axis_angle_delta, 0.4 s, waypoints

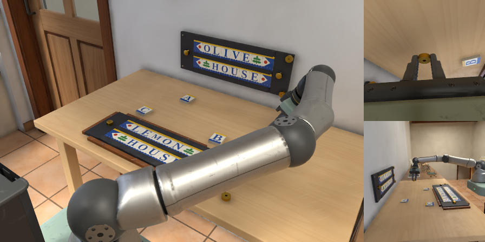R 724 -86 933, 12 45 -89, -97 25 0, 23. Base. Camera -206 -361 1512, 69 50 -53, 59 -81 0

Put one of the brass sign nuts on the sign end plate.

position: -8.7 3.0 0.0; rotation: 0.01 0.01 1.00 46.7; gripper: 0.0
base: 0.0 0.0 0.0
